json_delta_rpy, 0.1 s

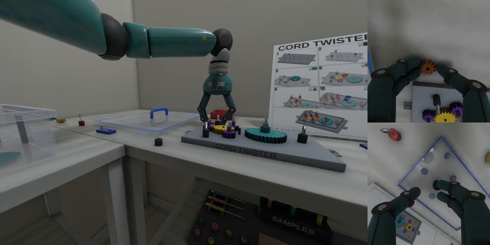R 509 -329 49, 0 0 -100, -74 67 -1, 28, tips 0 -23 146, 12 22 147, -12 22 147. L 593 152 16, 0 1 -100, 6 -100 -1, 29, tips 0 24 145, 12 -22 146, -12 -22 146. Base. Head 28 12. Camera 169 44 103, 86 46 -21, 47 -88 0

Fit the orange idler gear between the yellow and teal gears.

{"left": {"grip": 0.18, "index": {"index_x": 0.0, "index_y": 1.5, "index_z": 0.0}, "middle": {"middle_x": 0.0, "middle_y": 1.5, "middle_z": 0.0}}}
